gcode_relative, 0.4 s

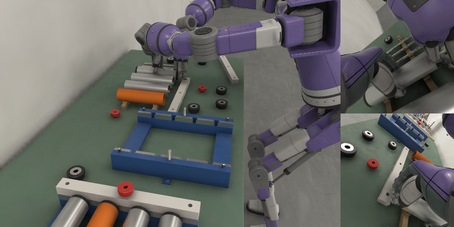R 487 -1 845, 1 0 -100, 2 100 0, 18, tips 15 30 125, 24 64 126, 7 63 125, -10 40 66. L 606 -5 845, 0 0 -100, 2 100 0, 42, tips 15 -17 125, 21 -74 125, 4 -74 126, -12 -74 121. Base. Camera 299 1169 1345, 18 -84 -51, -98 -21 1

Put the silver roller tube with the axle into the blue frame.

T1 G91 G1 X-24.1 Y-5.3 Z0.0 A0.0 B0.0 C0.0 S18.2
T2 G91 G1 X0.0 Y0.0 Z0.0 A0.0 B0.0 C0.0 S26.6
